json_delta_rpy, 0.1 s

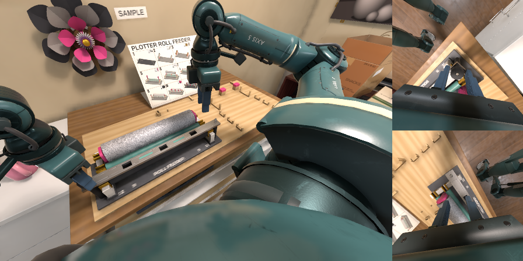R 330 -332 1046, 0 0 -100, -85 52 -1, 38. L 389 27 969, 0 0 -100, 94 35 0, 37. Base. Head -45 45. Camera 87 -57 1296, 50 -50 -71, -71 -71 0

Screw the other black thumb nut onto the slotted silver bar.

{"right": {"position": {"x": 2.4, "y": 2.5, "z": 0.6}}, "left": {"position": {"x": 0.0, "y": 0.0, "z": 2.9}}}
